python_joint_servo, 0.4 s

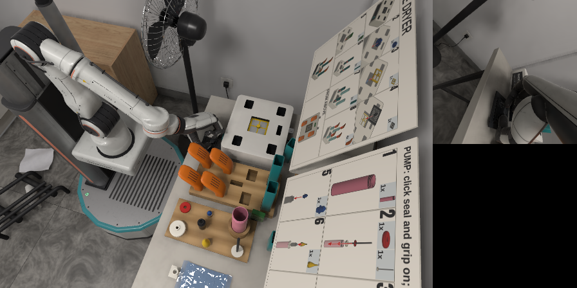R joints 7 -17 141 -104 -43 52, 507 62 -16, 52 -13 -85, 29 96 3, 11, tips 24 44 155, 25 90 157, 9 62 105, -14 57 94, -31 56 85. Torso joints 280. Base. Camera 731 -470 979, -19 46 -87, 95 30 -4
arm.servo_j([0.129, -0.298, 2.464, -1.810, -0.746, 0.907])
arm.gripper.move(0.011)
arm.move_thumb(0.024, 0.044, 0.155)
arm.move_index(0.025, 0.090, 0.157)
arm.move_middle(0.009, 0.062, 0.105)
arm.move_ring(-0.014, 0.057, 0.094)
arm.move_little(-0.031, 0.056, 0.085)
torso.move(0.280)
base.move(0.000, 0.000, 0.000)

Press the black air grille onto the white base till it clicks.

arm.servo_j([0.132, -0.299, 2.463, -1.811, -0.750, 0.909])
arm.gripper.move(0.003)
arm.move_thumb(0.024, 0.049, 0.155)
arm.move_index(0.026, 0.085, 0.157)
arm.move_ring(-0.014, 0.057, 0.093)
arm.move_little(-0.030, 0.055, 0.084)
